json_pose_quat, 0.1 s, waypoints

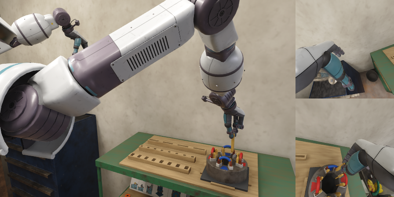R 672 -712 209, 5 -3 -100, 76 -65 6, 0, tips 21 43 153, 24 69 155, 9 56 78. L 771 180 593, 0 0 -100, -100 0 0, 119, tips 21 14 152, 30 -130 154, 6 -130 154. Base. Camera -310 -597 582, 93 30 -20, 30 -95 -3
{"right": {"position": [0.672, -0.712, 0.209], "rotation": [0.026, 0.908, 0.417, 0.014], "gripper": 0.000, "thumb": [0.021, 0.043, 0.153], "index": [0.024, 0.069, 0.155], "middle": [0.009, 0.056, 0.078]}, "left": {"position": [0.771, 0.180, 0.593], "rotation": [0.000, -0.707, 0.707, -0.001], "gripper": 0.119, "thumb": [0.021, 0.014, 0.152], "index": [0.030, -0.130, 0.154], "middle": [0.006, -0.130, 0.154]}, "base": [0.000, 0.000, 0.000]}

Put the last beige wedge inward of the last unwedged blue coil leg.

{"right": {"rotation": [0.026, 0.908, 0.418, 0.012], "thumb": [0.022, 0.053, 0.150], "index": [0.026, 0.060, 0.152]}, "left": {"position": [0.771, 0.179, 0.592], "rotation": [0.000, -0.707, 0.707, 0.000]}}
